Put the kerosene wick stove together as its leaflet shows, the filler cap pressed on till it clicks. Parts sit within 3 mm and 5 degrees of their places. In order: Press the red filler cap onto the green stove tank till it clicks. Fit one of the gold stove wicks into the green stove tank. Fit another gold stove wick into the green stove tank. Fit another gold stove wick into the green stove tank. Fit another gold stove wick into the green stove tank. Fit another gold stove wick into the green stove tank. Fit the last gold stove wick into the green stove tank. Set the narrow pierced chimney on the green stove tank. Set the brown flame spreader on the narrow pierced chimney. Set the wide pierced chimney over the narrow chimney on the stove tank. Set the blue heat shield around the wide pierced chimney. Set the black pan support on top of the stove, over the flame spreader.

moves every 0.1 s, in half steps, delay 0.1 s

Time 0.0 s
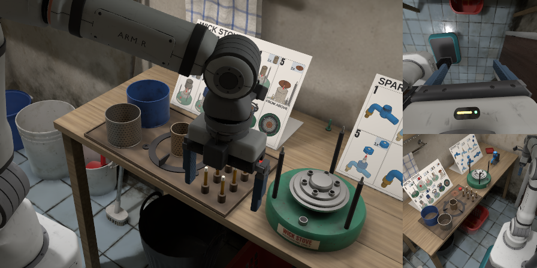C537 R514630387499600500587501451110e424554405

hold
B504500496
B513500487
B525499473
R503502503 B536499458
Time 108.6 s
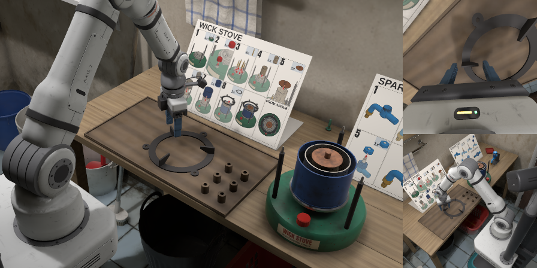C537 R486710538499600500539500408061e458578488

R499522498
R500510500
hold
hold
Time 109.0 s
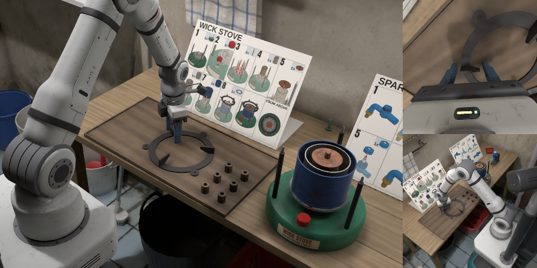C537 R486715538499600500539500408061e459580490

R500500500500500500460
R500500500500500500460
R500500500500500500460
R501500498500500500460
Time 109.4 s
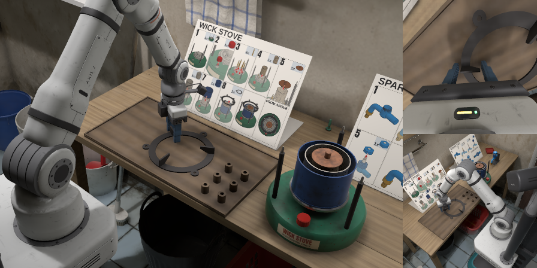C537 R486715538499600500539500408049e459580490

R501500498500500500460
R500500500500500500490
R500500500500500500490
R500500500500500500490
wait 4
R500486500
R500468500
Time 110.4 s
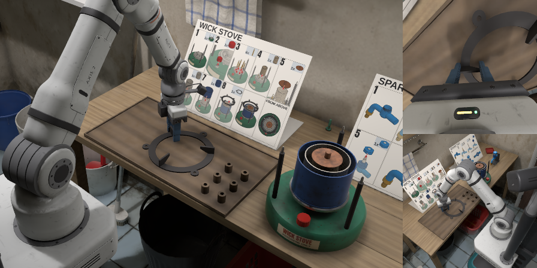C537 R486715538500600500539500408043e459580491

R502434499
R505404497
R512390495
R520388493499498498500
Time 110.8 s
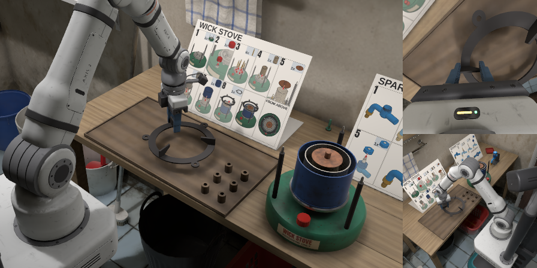C537 R487703538499600501539501408043e456574484

R532390490
R545394487498496499500
R560406483
R573416480498498499500
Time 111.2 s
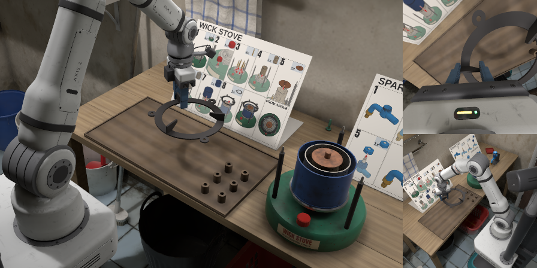C537 R493680536500600501540501408043e452566473

R587432477499498498500
R596446473499496498500
R603462471
R606472467498498499500
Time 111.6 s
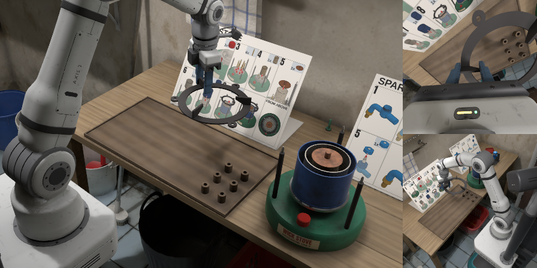C537 R510666532500600501542501409043e456565468

R603476461498498499500
R599478451499498498500
R596476442497498497500
R589476434497496497500
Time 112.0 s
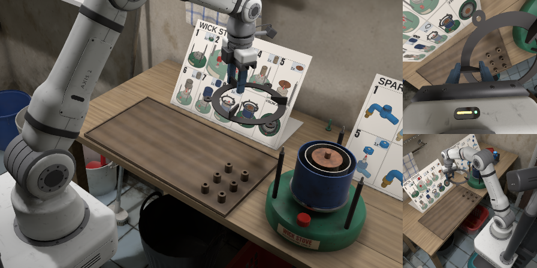C537 R532661524499600501544502410043e466569466

R583476426
R577476419499498498500
R571474411498498499500
R565476407
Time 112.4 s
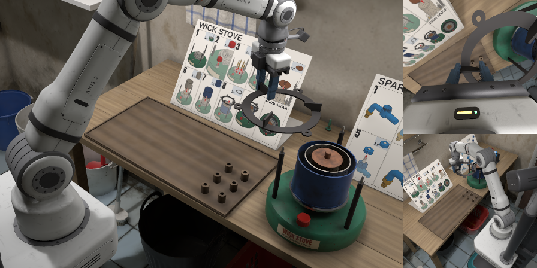C537 R550657509499600501546501411043e474572461

R561478406497498497500
R561480408497498497500
R558488410
R555502417498498499500
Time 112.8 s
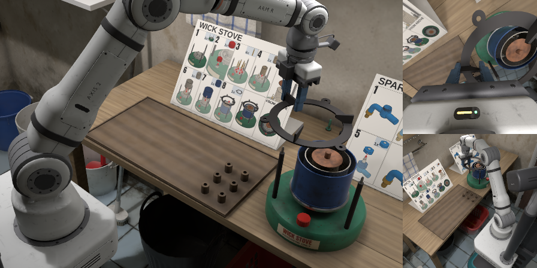C537 R564653490499600501548501412043e480573454

R537520444
R517530473
R504520493
hold
